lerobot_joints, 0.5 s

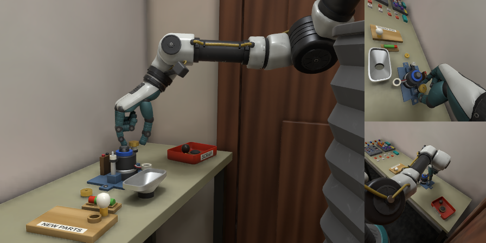R joints 5 43 86 58 -58 -27, 456 -452 81, 0 0 -100, 94 35 0, 17, tips 15 25 124, 15 70 126, 6 43 74, -10 40 66, -21 39 59. Torso joints 452. Base. Camera 349 397 284, -1 -98 -18, -100 1 0
{"j1.pos": 5.1, "j2.pos": 42.7, "j3.pos": 86.3, "j4.pos": 58.3, "j5.pos": -58.4, "j6.pos": -27.4, "grip.pos": 17, "thumb_x.pos": 14.7, "thumb_y.pos": 24.9, "thumb_z.pos": 124.1, "index_x.pos": 14.9, "index_y.pos": 69.6, "index_z.pos": 125.7, "middle_x.pos": 6.2, "middle_y.pos": 43.4, "middle_z.pos": 73.8, "ring_x.pos": -9.7, "ring_y.pos": 39.9, "ring_z.pos": 65.9, "little_x.pos": -21.0, "little_y.pos": 39.3, "little_z.pos": 59.4, "t1.pos": 451.6, "forward.pos": 0.0, "left.pos": 0.0, "turn_left.pos": 0.0}

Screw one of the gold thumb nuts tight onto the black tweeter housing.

{"j1.pos": 5.1, "j2.pos": 42.8, "j3.pos": 86.3, "j4.pos": 58.3, "j5.pos": -58.3, "j6.pos": -27.3, "grip.pos": 0, "thumb_x.pos": 15.8, "thumb_y.pos": 30.8, "thumb_z.pos": 124.3, "index_x.pos": 16.0, "index_y.pos": 59.7, "index_z.pos": 124.8, "middle_x.pos": 6.1, "middle_y.pos": 43.5, "middle_z.pos": 74.1, "ring_x.pos": -9.8, "ring_y.pos": 39.7, "ring_z.pos": 65.9, "little_x.pos": -20.7, "little_y.pos": 39.3, "little_z.pos": 59.5, "t1.pos": 451.6, "forward.pos": 0.0, "left.pos": -0.1, "turn_left.pos": 0.0}
